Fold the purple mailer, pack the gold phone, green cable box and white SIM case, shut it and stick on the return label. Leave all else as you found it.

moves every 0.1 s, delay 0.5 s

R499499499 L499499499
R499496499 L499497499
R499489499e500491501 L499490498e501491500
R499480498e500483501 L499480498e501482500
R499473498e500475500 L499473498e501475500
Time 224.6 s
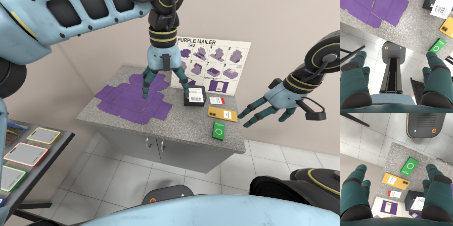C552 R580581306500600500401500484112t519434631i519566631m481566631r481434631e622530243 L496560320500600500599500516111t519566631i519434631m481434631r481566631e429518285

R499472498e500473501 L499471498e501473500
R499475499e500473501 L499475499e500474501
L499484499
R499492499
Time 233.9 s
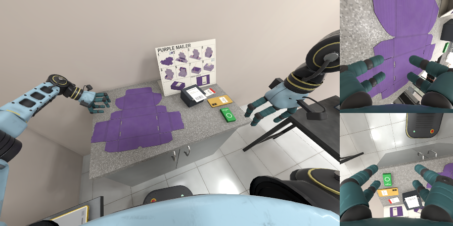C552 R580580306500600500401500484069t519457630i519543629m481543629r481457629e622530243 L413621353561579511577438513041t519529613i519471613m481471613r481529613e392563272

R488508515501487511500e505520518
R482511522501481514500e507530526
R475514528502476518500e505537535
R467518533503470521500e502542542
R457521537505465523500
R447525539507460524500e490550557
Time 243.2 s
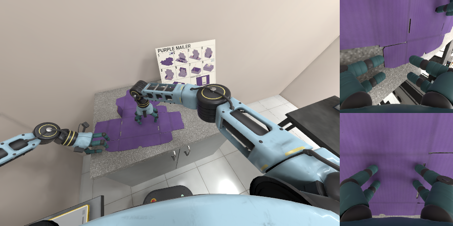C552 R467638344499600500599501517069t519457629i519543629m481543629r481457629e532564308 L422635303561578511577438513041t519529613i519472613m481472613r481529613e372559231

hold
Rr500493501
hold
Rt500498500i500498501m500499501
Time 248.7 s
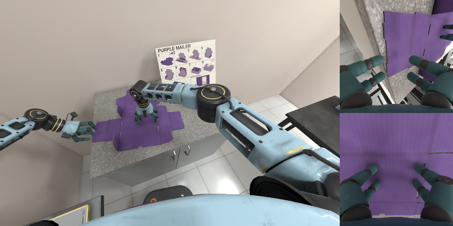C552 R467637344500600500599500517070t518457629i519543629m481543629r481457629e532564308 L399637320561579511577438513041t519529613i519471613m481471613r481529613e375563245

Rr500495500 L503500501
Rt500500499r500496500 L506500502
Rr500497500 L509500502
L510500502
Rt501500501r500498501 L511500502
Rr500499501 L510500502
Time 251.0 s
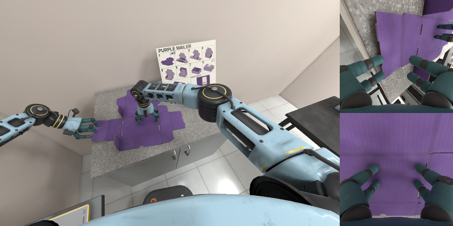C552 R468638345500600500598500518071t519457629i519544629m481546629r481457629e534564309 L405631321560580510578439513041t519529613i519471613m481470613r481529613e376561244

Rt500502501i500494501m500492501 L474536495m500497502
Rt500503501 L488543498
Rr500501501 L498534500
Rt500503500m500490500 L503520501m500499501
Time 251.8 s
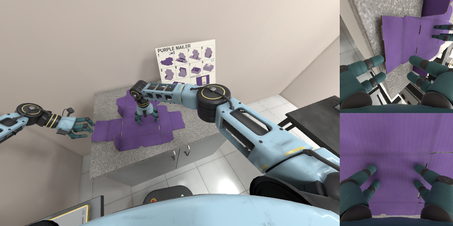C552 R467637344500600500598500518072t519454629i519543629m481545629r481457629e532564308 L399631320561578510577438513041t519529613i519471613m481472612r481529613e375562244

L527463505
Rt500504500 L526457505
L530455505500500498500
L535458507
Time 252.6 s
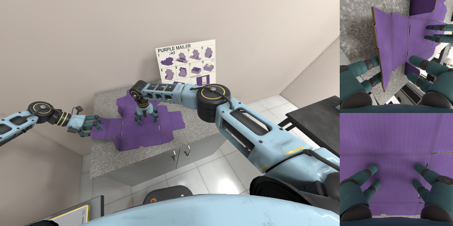C552 R467637344500600500598500518071t519457629i519544629m481542629r481458629e532564308 L412626322563577511576436513041t519529613i519471613m481471613r481529613e375560244

L551496509499500504500m500501499e508496524
Rt500502501m500494501 L547506509499500507500
Rt500501501 L541517507498500510500
Ri500494500 L533523506498500511500
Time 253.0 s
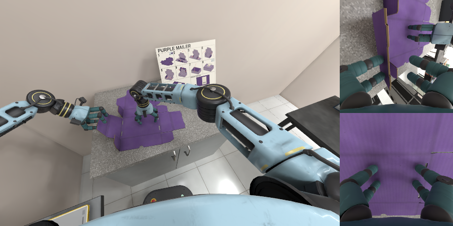C552 R467637344500600500598500518070t519457629i519544629m481542629r481457629e532564308 L424614325563577511576436513041t519529613i519471613m481471613r481529613e375557245

Rt499500500m500495501r500499501 L522520504i500499501m500499501
L511510502499500505500
Rt500499500m500496501 L498495500499500506500
L490481499499500509500i500499501
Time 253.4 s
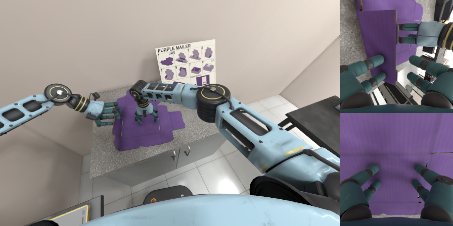C552 R467637344500600500598500518068t519459629i519543629m481542629r481457630e532564308 L439611327561579511578439514041t519529613i519472613m481472613r481529613e377557252

Ri500496500r500499500 L483469498498500512500
Ri500497500 L480463497498500514500
Rt500498500m500497500 L479462497497500515500
Ri500498500 L481465497497500514500
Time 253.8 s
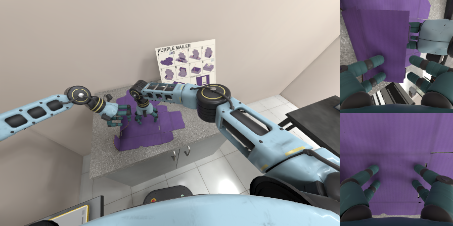C552 R467637344500600500598500517067t518459630i519541629m481541629r481457630e532564308 L448617329553585509583447515041t519529613i519472613m481471613r481529613e380557259

Ri500499500 L487475498497500510500
Rt500497500m500498501 L492486499498500506500i500501499
Ri500500501
hold
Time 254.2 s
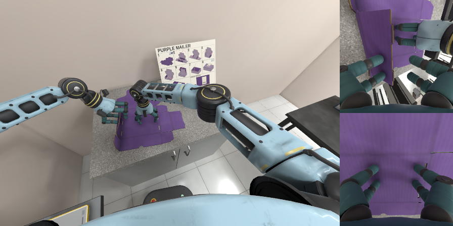C552 R467637344500600500598500517066t518459629i519541629m481542629r481457630e532564308 L443609328543590508589456515042t519529613i519471613m481471613r481529613e380553259

Rt501496500i500501501
Ri500501501m500499501
R501509499t500500496i500497494m500496494r500504494 Lt500508506i500490507m500491507r500509507
R504493499t500514484i500488484m500486484r500514484 Lt500516516i500483518m500484517r500517518
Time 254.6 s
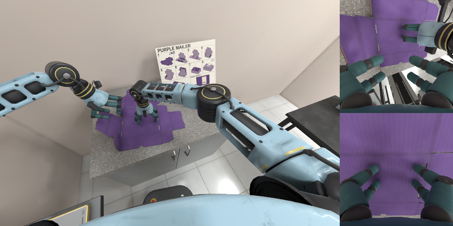C552 R467637344500600500598500517066t518458629i519540629m481542629r481457629e532564308 L438601327532594506593467517042t519529613i519471614m481471613r481529613e380548259

R509475502500500501500t500514494i500490498m500488498r500512498 L503500501500500502500t500520516i500477517m500478516r500522517
R518460509499500507500t501516496i500477494m500477494r500524494 L518501501498500510500t500514511m500484511
R526459515498500513500t501518493i500471485m500471485r500529485 L534504500497500519500t500509504m500490504r500510504
R531470522496500519500t500498495i500503494m500504494r500497494 L544515501496500525500e539485550
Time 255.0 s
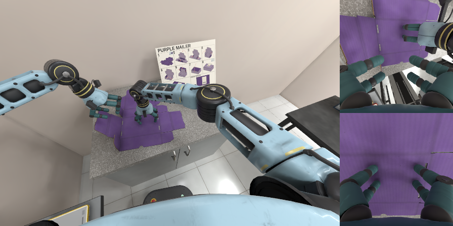C552 R467637344500600500598500517068t519457629i519541629m481542629r481457629e532564308 L438600327531595505594469517041t519529613i519472613m481471613r481529613e380548259

R533481528496500523500t500495494i500512496m500513496r500488496 L543528503496500525500
R533489531495500525500t500502495i500503496m500503496r500498496 L530544502497500518500
R532493531495500526500t500501494i500503494m500502494r500497494 L515556501
R532494530495500526500t500498499i500503498m500503498r500497498 L505564499
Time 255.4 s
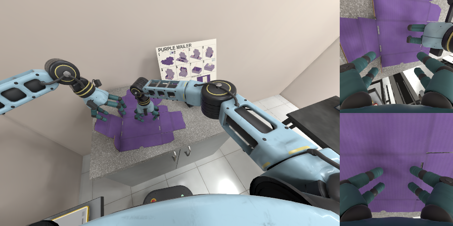C552 R470632344499600500598501517043t518470620i519529622m481529622r481471622e538561309 L440600326528596505594471517082t519549630i519451630m481451630r481549630e382547259

R531496530496500525500t500494502r500493501 L501565497
R529502528496500524500 L500558497
R527512526497500521500 L500547498
R519527517498500515500 L500534499
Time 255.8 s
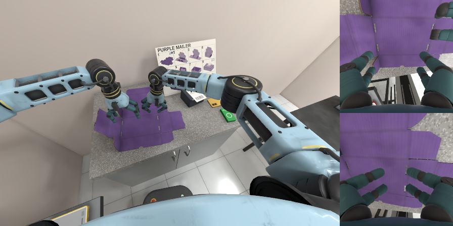C552 R478624352476597496595524517036t519474613i519526615m481526615r481475615e554560312 L450608327503600500598497518089t519553631i519447631m481447631r481553631e393544274

R511538509 L499525499
R503539502 L499519498
R499531499 L499515498
R495519497
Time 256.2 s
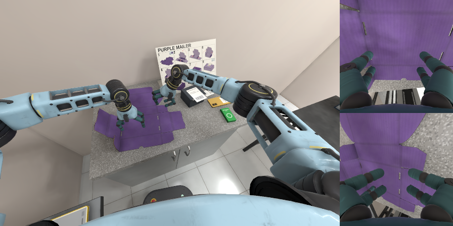C552 R487623361450586491585550515040t519472613i519528612m481528612r481472612e566566310 L452627327500600499598500518089t519553631i519447631m481447631r481553631e397552278

R492510498 L500511499
R488504498 Li500500501
R488501498 Lm500501501
R490501498 Lt500501501
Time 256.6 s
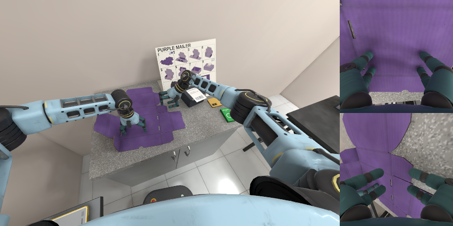C552 R491632366440579488578562514041t519471613i519528613m481528613r481472613e565573308 L452637327500600499598500517089t518553631i519447631m481447631r481553631e398557279

hold
Li500502501m500503501
Lt500503500
Lt500504500i500503501m500504501
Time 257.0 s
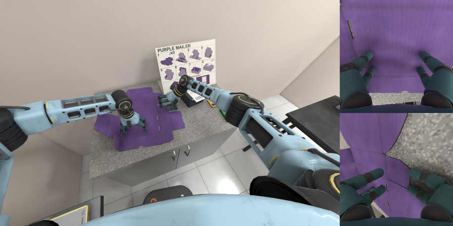C552 R489637366439579489578562514041t519471613i519528612m481528612r481472613e561575309 L452637328500600500598500517089t519552631i519447630m481446630r481553631e398557280

R492501498 Lm500505501
R492500498 Lt500505500i500504501
R492496499 Lm500506502
R491490499m500500501 Li500504501
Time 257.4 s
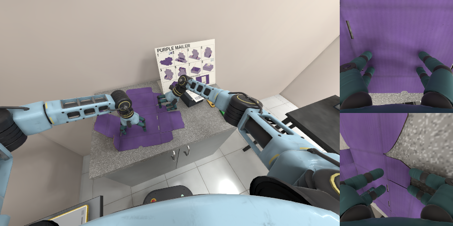C552 R488637367440579490578561514041t519471613i519529613m481529613r481472613e559575310 L451637329501600501598499518089t518551631i519445631m481444631r481552631e397557280

R488481498 Lt501506499i500504501
R484474497 Li500504501m500506501
R479470495m500498499 L499512498499501500500
R473471494 Lm500507501
R468476493m500497498 L499511498i500505501
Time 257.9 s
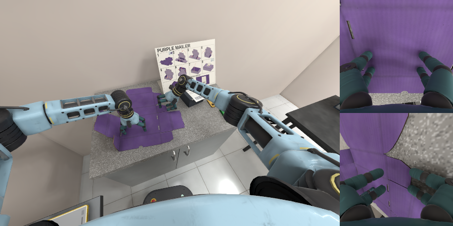C552 R488637367440580489578560515042t519471613i519529613m481529613r481472613e559575310 L451637329500600501598499518089t518551632i519446631m481445631r481553631e397557280

R464482492 Lt500497500i500507501r500495501
R462490492 Lt499491502i500513502m500513502r500488502
R461497492 Lt499486502i500519502m500520502r500481502
R463506492i500504503m500503503 Li500517502m500518502r500483502
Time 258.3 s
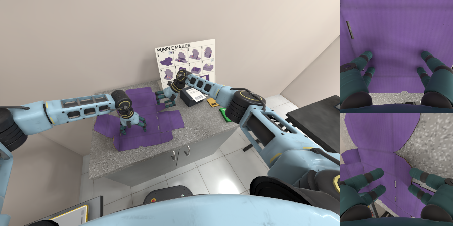C552 R485628366441580489578560515041t519471613i519529613m481530614r481472613e560572310 L451637328500600500598500518095t519556631i519445631m481445631r481553631e397557280

R466513493m500504503 Lt500490501i500514501m500515501r500486501
R471522494i500506504m500506504 Lt500495500i500509501m500509501r500492501
R476529495i500508504m500508504 Lt500497500i500505501m500506501r500496501
R480531497i500503501 Lt500499500i500503501m500503501r500498501
